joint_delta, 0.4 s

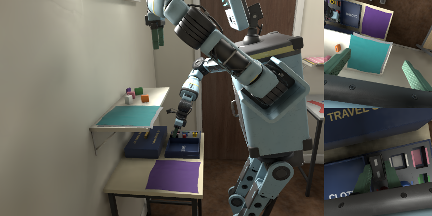R joints 91 47 -124 108 -140 51 88, 431 -258 55, 35 0 -94, -1 -100 0, 29. L joints 143 20 -89 72 -55 115 -120, 417 115 656, 0 0 -100, 0 100 0, 110. Torso joints 500. Base. Camera 230 1091 751, 18 -92 -35, -98 -17 -8

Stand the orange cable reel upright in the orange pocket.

R546521493548525522494501 L502500501500500501501500
